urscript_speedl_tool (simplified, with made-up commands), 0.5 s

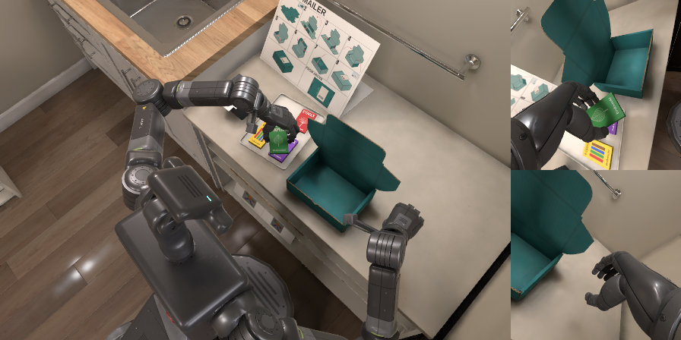R 281 1025 345, 11 98 14, 61 -18 77, 40, tips 15 19 124, 21 75 126, 3 74 125, -13 75 121, -28 77 109. L -16 1058 643, -9 99 -7, -100 -9 -1, 53, tips 15 -11 125, 21 -79 126, 4 -79 126, -13 -76 121, -27 -75 109. Base. Camera 1979, -8 89 45, 100 9 0

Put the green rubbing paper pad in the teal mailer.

right: speedl(in_tool([-0.002, 0.000, 0.000, 0.00, 0.00, 0.00]), a=5)
right: rq_move(147)
right: set_thumb([0.000, 0.000, 0.000])
right: set_index([0.000, 0.000, 0.000])
right: set_middle([0.000, 0.000, 0.000])
right: set_ring([0.000, 0.000, 0.000])
right: set_little([0.000, 0.000, 0.000])
left: speedl(in_tool([0.169, -0.131, 0.013, 0.04, -0.02, -0.89]), a=5)
left: rq_move(153)
left: set_thumb([-0.002, 0.000, -0.002])
left: set_index([0.000, 0.000, 0.000])
left: set_middle([0.000, 0.000, 0.000])
left: set_ring([0.000, 0.000, 0.000])
left: set_little([0.000, 0.000, 0.000])
set_base([0.000, 0.000, 0.000])
